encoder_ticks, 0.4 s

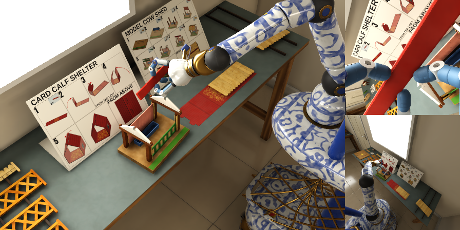R joints -37 23 25 95 -70 38 -86, 500 458 313, 73 29 -61, -63 -5 -78, 31, tips 0 -25 133, 19 13 131, -19 13 132. Torso joints 513. Base. Camera -174 1122 1207, 44 -49 -75, -74 -67 0
1626,2305,2331,3126,1247,2484,1069,31,0,-25,133,19,13,131,-19,13,132,513,0,0,2048

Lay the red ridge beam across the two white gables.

1431,2496,2191,3198,722,2769,1620,16,0,-21,131,17,10,130,-17,10,130,513,0,0,2048
